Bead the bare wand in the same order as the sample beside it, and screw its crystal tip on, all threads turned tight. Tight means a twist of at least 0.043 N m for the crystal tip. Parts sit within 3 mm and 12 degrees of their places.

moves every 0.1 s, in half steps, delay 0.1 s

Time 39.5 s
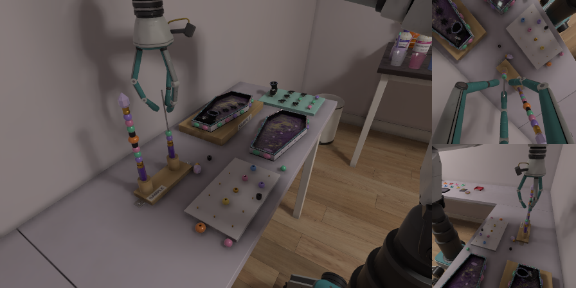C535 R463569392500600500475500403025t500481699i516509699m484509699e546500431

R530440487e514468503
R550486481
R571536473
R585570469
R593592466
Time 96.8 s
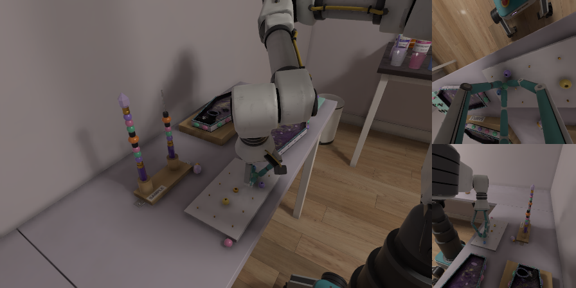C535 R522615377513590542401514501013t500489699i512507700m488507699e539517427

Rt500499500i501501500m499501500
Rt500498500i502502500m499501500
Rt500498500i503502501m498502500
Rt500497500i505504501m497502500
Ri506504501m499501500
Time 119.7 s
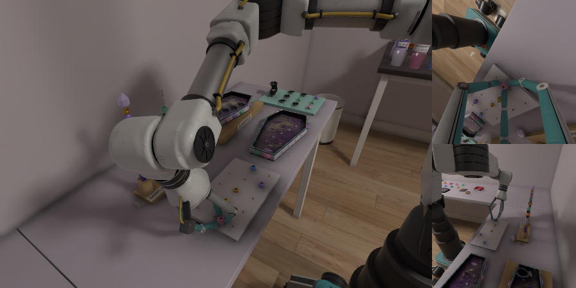C535 R497616342536590526414521546021t500483700i514509698m486509700e520516393

R497474495486500519500
R499470498480500528500i499500500m499500500
R502470503476500536500t500499500i495498500
R509470506473500538500i494497499m499500500
R517476510473500538500
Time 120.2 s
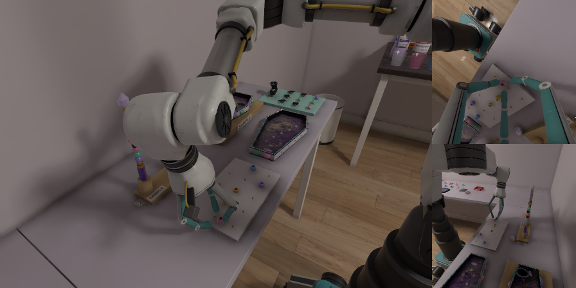C535 R495612341524596517411514544027t500482700i520512700m485510700e524512402

R522486511475500534500
R520498508480500528500e550498577
R515508504486500519500
hold
hold
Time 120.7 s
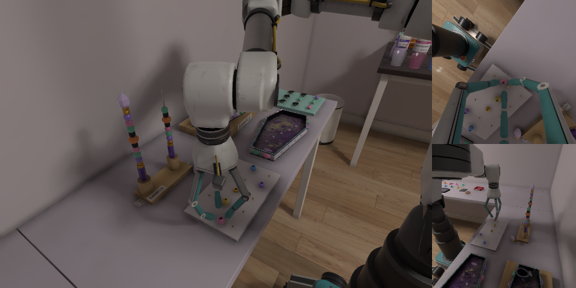C535 R496610342502600502410501543025t500481700i517509699m484510700e534510419

R502502496498500501500
hold
hold
hold
R501514497500506500500
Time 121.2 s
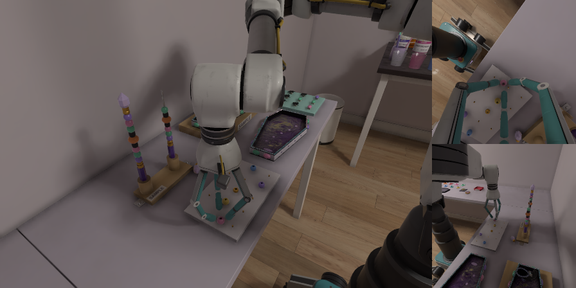C535 R497611342500600500410500543025t500481700i516509699m484510700e535511420

R502526499500514500500
R502536499500516500500
R502532499500514500500
R502522499
hold
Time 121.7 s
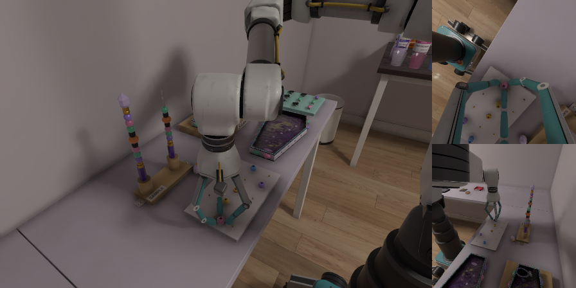C535 R497616342500600500413500549025t500481700i516509699m484510700e534514420

R502504499
Rt500503500i498499500m503498500
Rt500505500i496498500m505497500
Rt500505500i496498500
Rt500505500i496498500m505496499
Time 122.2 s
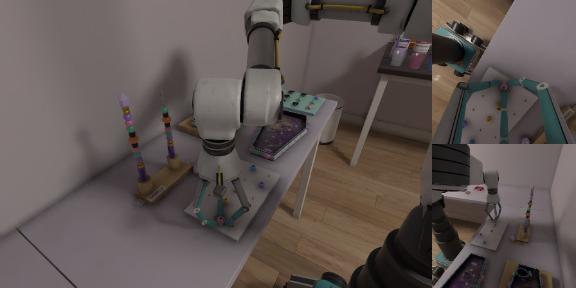C535 R497617342500600500414500550021t500484700i515509699m485509700e534515421

Rt500505500i496498500m505496500
Rt500501500i496497500
Rt500504498i495497498m505497498
Rt500507497i491494496m510494495
R501498497
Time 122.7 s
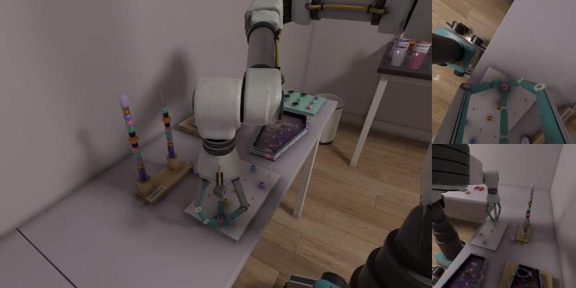C535 R497617342500600500414500550014t500487700i512507700m488507701e534515421

R497476502m509495497
R492450510m508496497
R482420527
R472398544e530434526
R463386559
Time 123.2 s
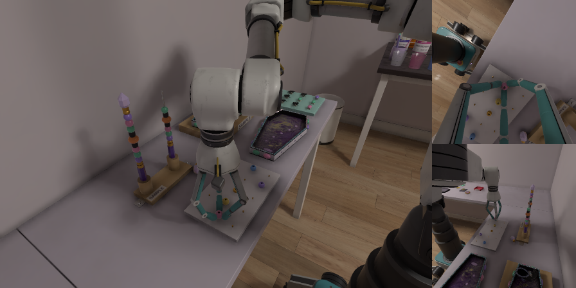C535 R496611344500600500414500550012t500488699i511507699m489506699e536512422

R456380566
R452380571
R450382575
R448384576
R447388579
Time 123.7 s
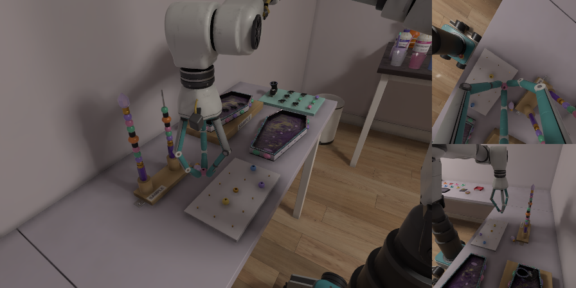C535 R487589357500600500414500550012t500488699i511507699m489506699e543499428

R444390581e526456509
R442394585e519458504
R439396588
R438400590
R438404590
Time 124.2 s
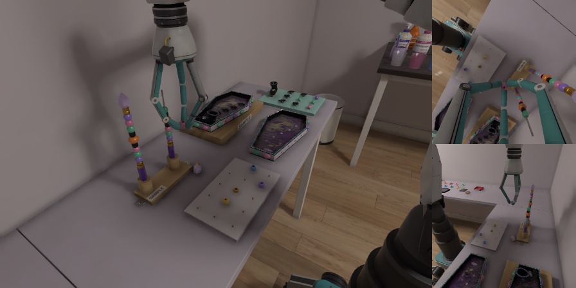C535 R476568373500600499414500550012t500488699i511507699m489506699e548490430

R439410588
R449424574
R459442554m508497497
R476464533
R487480516
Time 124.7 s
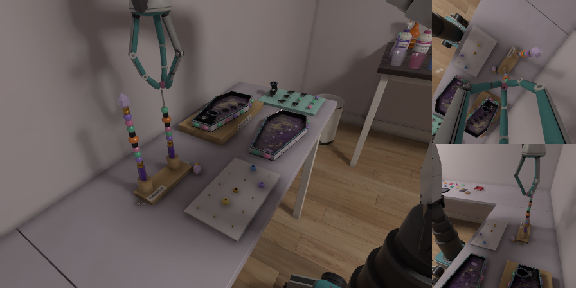C535 R465552390500600499414501550012t500488699i511507699m489507699e548486428

hold
hold
hold
hold
R502500496
R502506496
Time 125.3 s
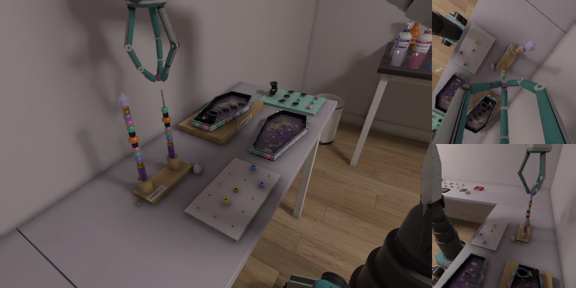C535 R463550392500600500414500550012t500488699i512507700m489507699e548486427

R502510496
R503514498e501500502
R502514496e501502502
R502514496
R502512496
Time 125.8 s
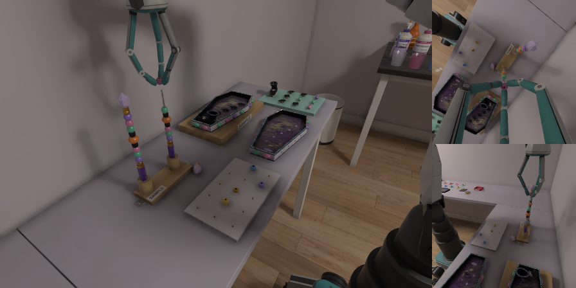C535 R463552392500600500414500550012t500488699i512507700m489507699e548486428

R501512497
R501514497
R501514497
R501514497
R501514497
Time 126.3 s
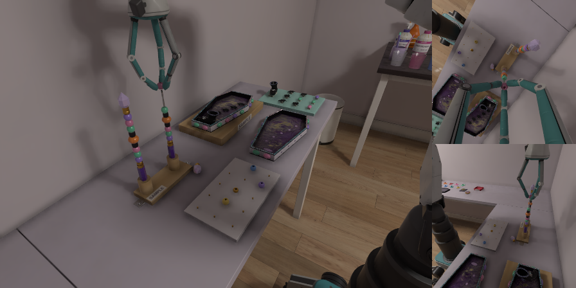C535 R463555392500600500414500550012t500488699i512507700m489507699e548487428

R502512496
hold
Ri490495496
hold
R501498497
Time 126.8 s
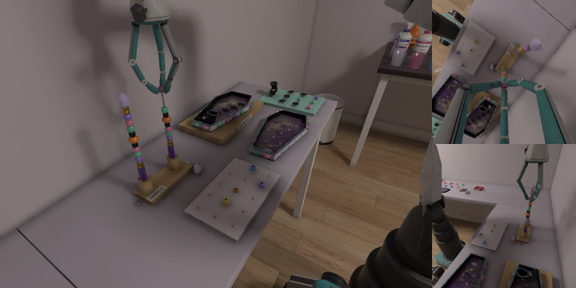C535 R463557392500600500414500550012t500488699i511507699m489507699e548489429

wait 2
R501514497
R501538497
R501554497
R501554497t500505499i492495497m507497498
R501540497t500502499i496498498m503498499
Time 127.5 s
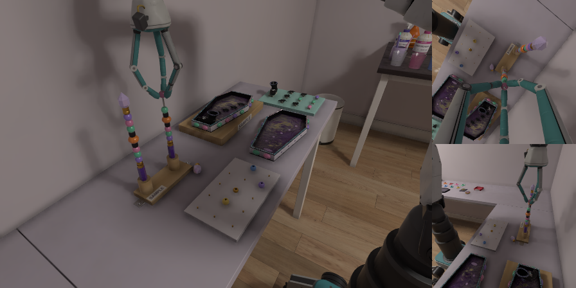C535 R463562392500600500414500550012t500488699i511507699m489507699e547491430

Rt500499500i500501500m499500500
R501510497i501501500m499501500
Rt500498500i501501500m499501500
Rt500498500i502501500m499501500
R501498497t500496500i503501500m497502500
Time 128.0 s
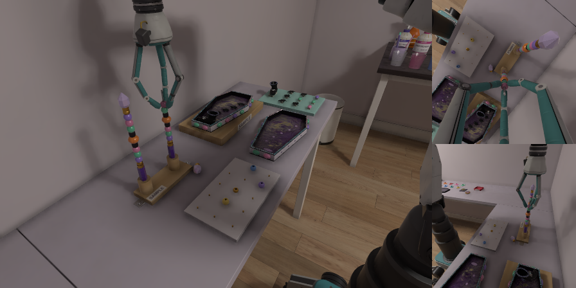C535 R463567392500600500414500550016t500487699i513508699m487508700e547494430

Rt500496500i503501500m497502500
hold
Rt500498500m499500500
Rm499500500
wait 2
R501472497
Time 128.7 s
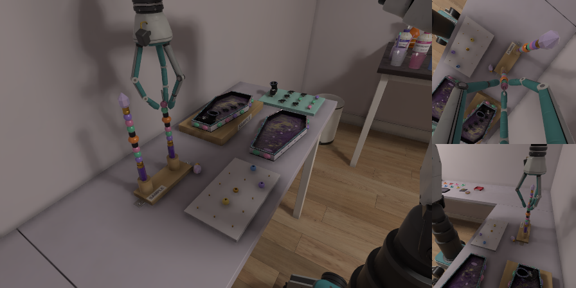C535 R463567392500600500414500550025t500481699i516509699m484510700e547494430

R502448496e502472492
R502422496
R505418494
R521442488
R541478482
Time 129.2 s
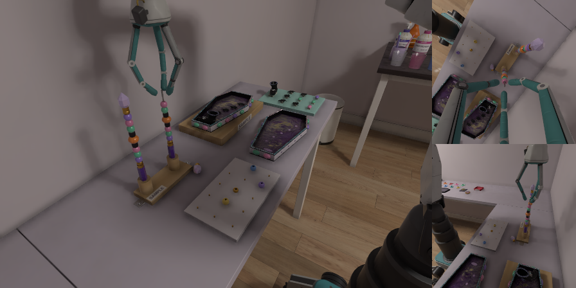C535 R464556392500600500414500550025t500481699i516509699m484510700e548489429

R567520474
R587552468
R596574464e545520545
R601588460
R601592460
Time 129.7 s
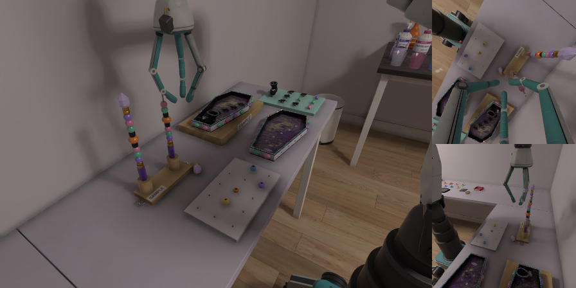C535 R477563387500600500414500550025t500481699i516509699m484510700e555489435

R603594459
R602592462
R601592460
R601592460
R601594460e527542525
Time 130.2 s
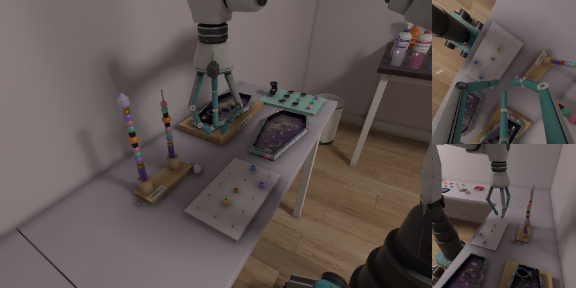C535 R495579381500600500414500550025t500481699i516509699m484510700e562495442

R601594460
R601594460
R600594461
R591592463
R570580472
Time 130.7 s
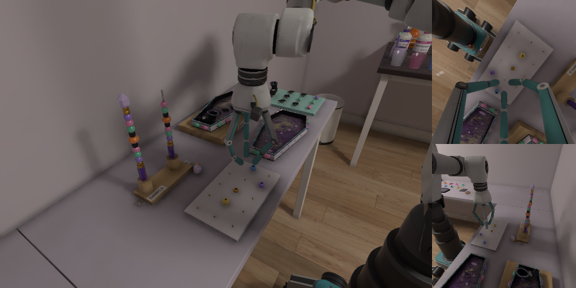C535 R517600373500600500414500550025t500481699i516509699m484510700e566505447

R549566479
R525542488
hold
hold
hold
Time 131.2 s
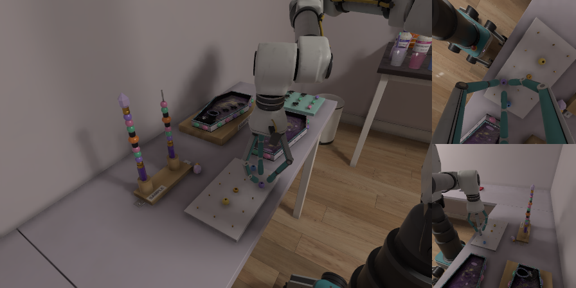C535 R525611370500600500414500550025t500481699i516509699m484510700e566514448

hold
R501514497e496502498
R499528496e493512497
R499536496e493520497
R499532498e499522498
R501522497e503520501
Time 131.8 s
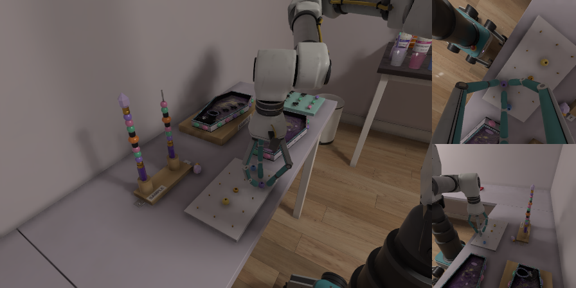C535 R525614370500600500414500550025t500481699i516509699m484510700e565515447

hold
hold
Rt500502500i498498500m503498500
Rt500504500i496497500m504497500
Rt500504500m505497500
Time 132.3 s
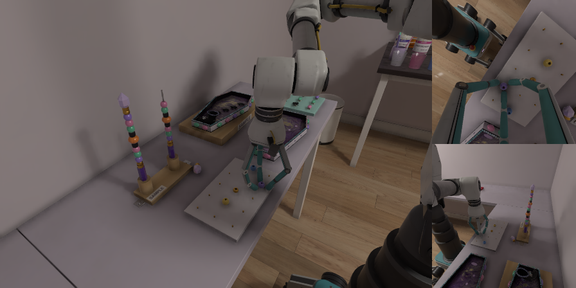C535 R524617370500600500414500550024t500482699i516509699m484509700e565518447

Rt500504500i496498500m505497500
R501500497t500504500i496498500m505497500
Rt500499500i495498500m505497500
Rt500499500i500500499m506497499
Rt500502499i498498499m503499499
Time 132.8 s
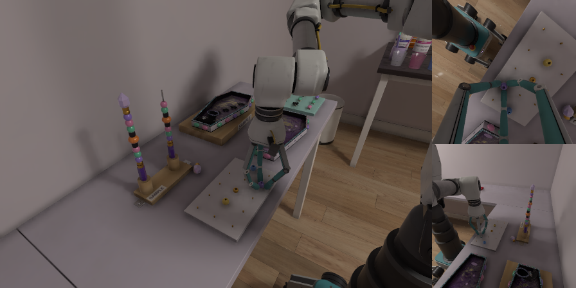C535 R524617370500600500414500550015t500486700i511506700m487507700e565518447

Rt500508498i493496497m508496497
Rt500509498i489494497m510495496
R501498497m510494496
R501490497t500505498i491495497m508495497
R499478498t500506498m509495497
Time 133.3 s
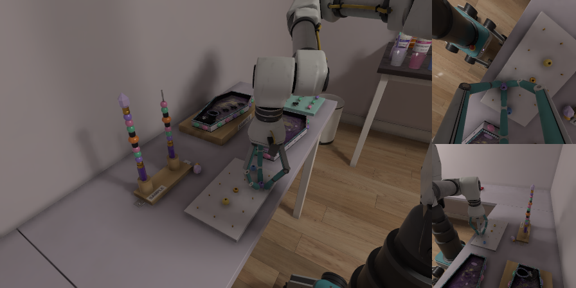C535 R524617370500600500414500550013t500487699i510506700m489506699e565518447

R491454501t500504499i493495497m507497498
R479428505
R456408513502500499500
R433398522
R415394528
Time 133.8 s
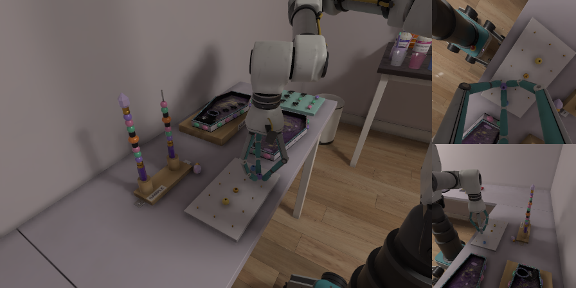C535 R523610371500600500414500550013t500486700i510506700m488506700e566512447

R405396531e493434486
R400398534e488440482
R397398534e483444478
R397400534
R397400534501500502500
